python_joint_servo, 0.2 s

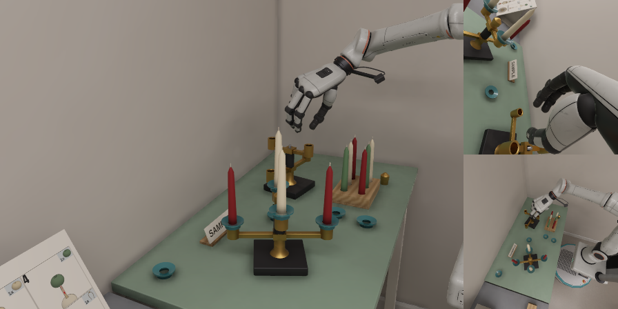R joints 22 11 94 30 74 -131, 661 -62 258, 34 -1 -94, 42 89 14, 44, tips 22 34 176, 34 99 178, 9 99 178, -14 58 94, -31 55 84. Torso joints 368. Base. Camera 112 1088 627, 55 -76 -34, -82 -58 -3
arm.servo_j([0.379, 0.185, 1.645, 0.521, 1.296, -2.293])
arm.gripper.move(0.044)
arm.move_thumb(0.022, 0.034, 0.176)
arm.move_index(0.034, 0.099, 0.178)
arm.move_middle(0.009, 0.099, 0.178)
arm.move_ring(-0.014, 0.058, 0.094)
arm.move_little(-0.031, 0.055, 0.084)
torso.move(0.368)
base.move(0.000, 0.000, 0.000)

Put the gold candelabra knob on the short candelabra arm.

arm.servo_j([0.461, 0.124, 1.674, 0.476, 1.292, -2.199])
arm.move_middle(0.009, 0.098, 0.178)
arm.move_little(-0.030, 0.055, 0.084)
